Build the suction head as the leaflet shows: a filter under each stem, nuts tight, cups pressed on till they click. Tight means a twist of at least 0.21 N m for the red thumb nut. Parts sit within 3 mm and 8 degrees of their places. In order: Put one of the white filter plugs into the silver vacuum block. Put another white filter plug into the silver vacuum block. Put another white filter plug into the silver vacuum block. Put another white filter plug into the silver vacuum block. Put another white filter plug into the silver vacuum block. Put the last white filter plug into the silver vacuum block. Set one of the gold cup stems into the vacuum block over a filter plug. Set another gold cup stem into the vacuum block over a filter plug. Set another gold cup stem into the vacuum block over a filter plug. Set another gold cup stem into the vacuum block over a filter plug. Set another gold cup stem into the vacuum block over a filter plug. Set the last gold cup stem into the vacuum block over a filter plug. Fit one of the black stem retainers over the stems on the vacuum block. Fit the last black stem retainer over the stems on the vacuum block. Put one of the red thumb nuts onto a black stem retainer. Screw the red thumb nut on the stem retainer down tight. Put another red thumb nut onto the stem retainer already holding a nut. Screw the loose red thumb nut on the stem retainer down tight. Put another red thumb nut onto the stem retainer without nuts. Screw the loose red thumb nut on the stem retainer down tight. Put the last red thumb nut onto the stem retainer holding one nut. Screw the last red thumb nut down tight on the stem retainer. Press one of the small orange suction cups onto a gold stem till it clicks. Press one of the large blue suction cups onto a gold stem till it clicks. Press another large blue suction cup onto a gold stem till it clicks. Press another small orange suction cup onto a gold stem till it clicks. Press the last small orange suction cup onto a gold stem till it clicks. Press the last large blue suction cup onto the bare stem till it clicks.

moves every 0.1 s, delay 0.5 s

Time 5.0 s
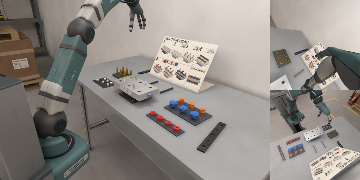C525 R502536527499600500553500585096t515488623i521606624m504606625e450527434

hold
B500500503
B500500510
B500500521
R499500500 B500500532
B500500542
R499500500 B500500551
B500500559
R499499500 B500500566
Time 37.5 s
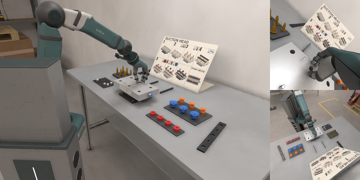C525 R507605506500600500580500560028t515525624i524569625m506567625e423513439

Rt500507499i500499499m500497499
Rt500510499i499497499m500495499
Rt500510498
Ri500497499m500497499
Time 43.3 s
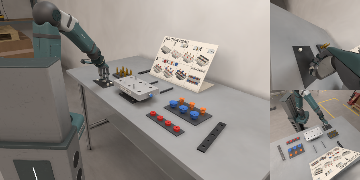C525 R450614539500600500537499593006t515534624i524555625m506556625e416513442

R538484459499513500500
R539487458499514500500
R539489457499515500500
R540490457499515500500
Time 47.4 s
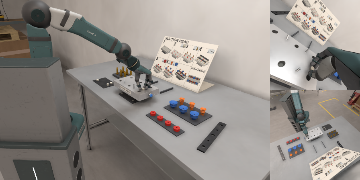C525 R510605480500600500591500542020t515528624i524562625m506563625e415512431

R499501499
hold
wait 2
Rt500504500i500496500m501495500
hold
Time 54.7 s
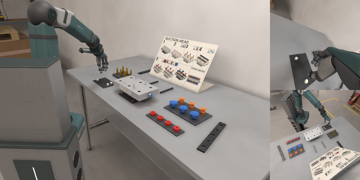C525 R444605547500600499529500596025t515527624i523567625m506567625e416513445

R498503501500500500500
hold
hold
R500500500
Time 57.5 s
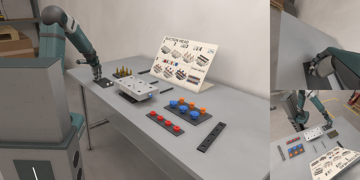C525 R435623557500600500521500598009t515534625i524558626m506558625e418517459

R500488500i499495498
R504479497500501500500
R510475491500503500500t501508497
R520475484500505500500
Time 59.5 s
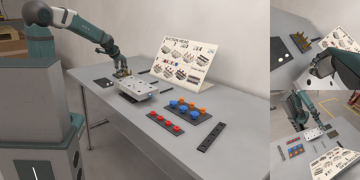C525 R482599519500600501566500575007t515536624i524558625m506558625e413512432

R545499463500513499500
R541507466499511500500
R534517472499509500500
R523523481
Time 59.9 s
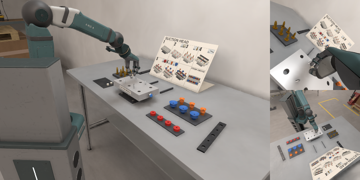C525 R500595505499600500579501562007t515536624i524558625m506558625e415512432

R511521490500502499500
R504515495500501499500
hold
R501502499
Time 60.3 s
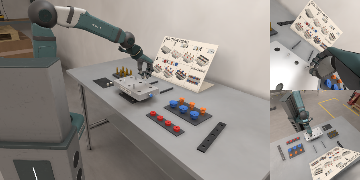C525 R516596492499600500588501548007t515536624i524558625m506558625e422512435

hold
hold
hold
R500501500
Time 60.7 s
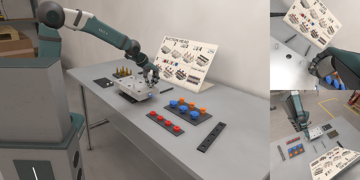C525 R520604488500600500590500544007t515536624i524558625m506558625e425513436

R500503500
R500504500
R500504500
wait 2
Rt501507498i499496499m500497499
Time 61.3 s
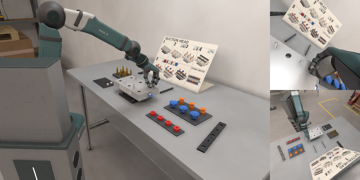C525 R521604488500600500590500544007t515536624i524558625m506558625e425513437

Rt500502500i500499500m500499500
Rt500499500i500501500m500501500
Rt500497500i500503500m500503500
Rt500495500i500505500m500505500
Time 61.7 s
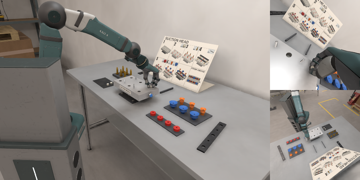C525 R521605488500600500590500544007t515536624i524558625m506558625e426513437

Rt500491500i500509500m500509500
Rt500491500i500509500m500507500
Rt501492500i500508500m500504500
Rt501494500
hold
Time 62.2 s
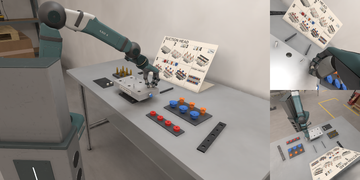C525 R521605488500600500590500544011t515534624i524560625m506560625e426513437

Rt500504500i500499500m500499500
Rt500510499i500497499m500497499
Rt500514498i499494499m500496499
R500499500
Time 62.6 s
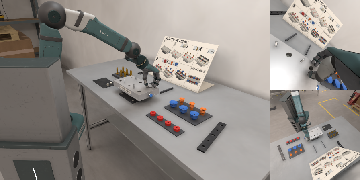C525 R521605488500600500590500544028t515525624i524569625m506567625e426513437

R500490499m500497500
R498480501t500503499i500498500m500497499
R490471507500498500500t499494502i501499501m500500501
R481469515500495500500t499492502i501501501m500502501
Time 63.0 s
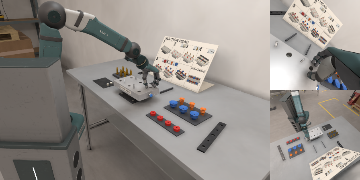C525 R520605488500600500590500544023t515529624i524568625m506566624e426513437

R469476523500491500500t500498501m500500501
R461487530500489500500t500498501m500501501
R456497534500488500500t501503500i500499500m500499500
R454503535500487501500t501506498i499496499m500497498
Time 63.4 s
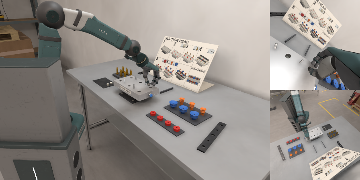C525 R520600488500600500589500545011t516537622i523564624m506562624e422512435

R454506535500486501500t500499500i500498500m500499500
R454508536500486501500m500501501
R453510536501486501500
R453511536501486500500
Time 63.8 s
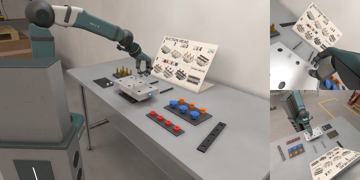C525 R507591498501600500583500556017t515532624i524565625m506563625e414512432

R453512536501486501500
R454514536500486501500
R454518534500487501500
R456523533501487501500
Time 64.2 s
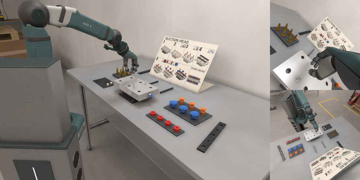C525 R489594512500600499570500571015t515532624i524562625m506562625e412512430

R461531529501489501500
R468537523501491501500
R479535514
R489529507501498500500
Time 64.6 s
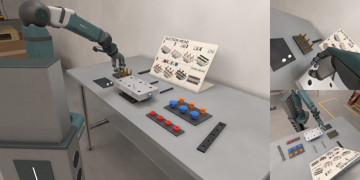C525 R471599525501600499554500584016t515531624i524562625m506563626e413512432

R495517503
R497507501
R499501500500500500500
hold
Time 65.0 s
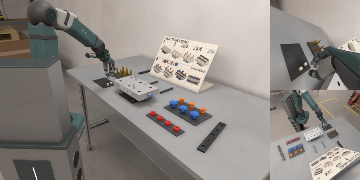C525 R457612536500600500542500591017t515531624i524562625m506563626e417513441

hold
hold
R499506500
R498512500
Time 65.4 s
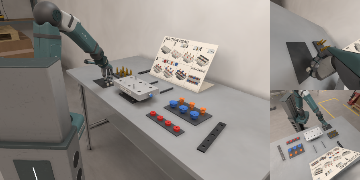C525 R455618537500600500541500591017t515531624i524562625m506563626e418513444

R499513500
R500509500
R500505500500500500500
Rm500501500
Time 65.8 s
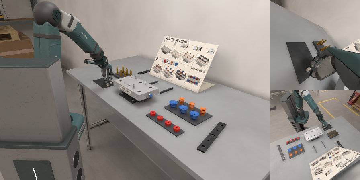C525 R455618537500600500541500591017t515531624i524562625m506563626e418513444

hold
hold
Rm500503501
R500501500
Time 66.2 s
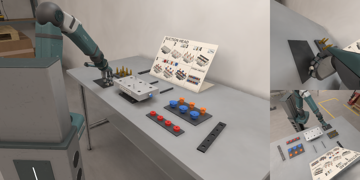C525 R455622537500600501541499591016t515531624i524562625m506562625e419514447

Rm500503501
Rm500503501
Rm500503501
Rm500502501
Rt500504500i500496500m500497500
Rm500496500
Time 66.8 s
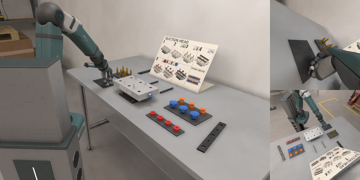C525 R455623537500600501541499591016t515531624i524562625m506562625e419514447

Rt500504500i500495500m500496500
Rt500504500i500495500m500496500
Rt500499500i500501500m500495500
Rt500501500i500499500m500499500
Rt501506498i499497499m500499499
